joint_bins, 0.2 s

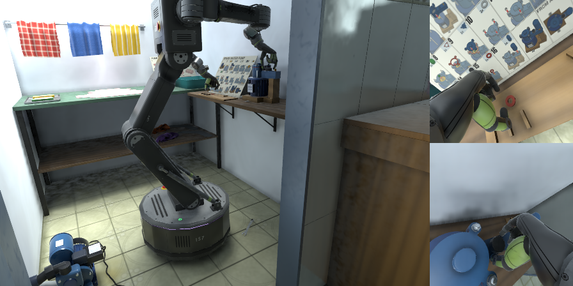R joints 85 -1 -95 72 52 -97 111, 558 25 959, 1 0 -100, 78 -62 1, 27, tips 14 17 124, 16 76 125, 7 43 71, -10 40 63, -22 40 55. L joints 28 87 -71 103 26 -24 70, 380 479 792, -1 1 -100, -99 -15 0, 23, tips 16 -21 106, 17 -73 107, 6 -44 74, -10 -41 66, -21 -39 60. Torso joints 455. Base. Camera -316 -1296 1027, 35 88 -32, 93 -38 -3

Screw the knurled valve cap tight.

134 149 121 157 125 164 89 73 128 128 128 127 127 128 128 129 129 128 128 129 128 128 129 128 128 128 128 127 128 129 60 128 128 128 128 128 128 128 128 128 128 128 128 128 128 128 128 128 128 128
